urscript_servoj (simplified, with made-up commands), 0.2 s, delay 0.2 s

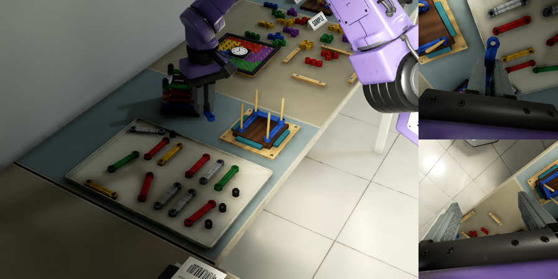R joints 151 10 56 112 -13 -73 88, 359 7 1042, 0 0 -100, 0 100 0, 94. L joints 146 14 -17 105 9 -47 -7, 462 406 906, -3 1 -100, 2 100 1, 14. Torso joints 724. Base. Camera -453 886 1622, 69 -37 -62, -48 -88 0
right: servoj([2.6288, 0.1680, 0.9737, 1.9533, -0.2255, -1.2822, 1.5376])
right: rq_move(0)
left: servoj([2.5487, 0.2375, -0.2998, 1.8261, 0.1535, -0.8283, -0.1303])
left: rq_move(216)
set_torso([0.724])
set_base([0.000, 0.000, 0.0000])

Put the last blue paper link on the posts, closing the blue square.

right: servoj([2.6291, 0.1681, 0.9739, 1.9539, -0.2264, -1.2805, 1.5375])
left: servoj([2.6174, -0.0281, -0.1759, 2.0474, 0.4014, -0.7311, 0.3294])
left: rq_move(229)
set_base([0.000, 0.000, -0.0006])
